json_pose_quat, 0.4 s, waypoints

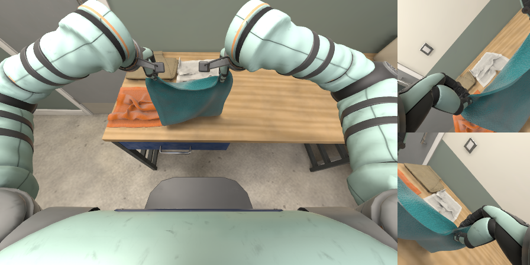R 444 -72 1102, 10 0 -100, 100 0 10, 1, tips 14 31 104, 17 45 104, 5 45 104. L 444 139 1100, 10 0 -100, -100 0 -10, 0, tips 17 -38 102, 19 -46 105, 7 -43 104. Base. Head 0 57. Camera 109 0 1383, 46 0 -89, 0 -100 0
{"right": {"position": [0.444, -0.072, 1.102], "rotation": [0.033, 0.705, 0.708, 0.035], "gripper": 0.001, "thumb": [0.014, 0.031, 0.104], "index": [0.017, 0.045, 0.104], "middle": [0.005, 0.045, 0.104]}, "left": {"position": [0.444, 0.139, 1.100], "rotation": [0.035, -0.706, 0.707, -0.033], "gripper": 0.000, "thumb": [0.017, -0.038, 0.102], "index": [0.019, -0.046, 0.105], "middle": [0.007, -0.043, 0.104]}, "base": [0.000, 0.000, 0.000], "head": [0.001, 1.000]}

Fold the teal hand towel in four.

{"right": {"position": [0.446, -0.078, 1.134], "rotation": [0.033, 0.708, 0.705, 0.035], "gripper": 0.000, "thumb": [0.019, 0.070, 0.081], "index": [0.016, 0.023, 0.091], "middle": [0.004, 0.034, 0.098]}, "left": {"position": [0.447, 0.139, 1.134], "rotation": [0.037, -0.704, 0.709, -0.036], "thumb": [0.018, -0.067, 0.082], "index": [0.015, -0.021, 0.090], "middle": [0.005, -0.033, 0.098]}, "head": [-0.002, 0.999]}
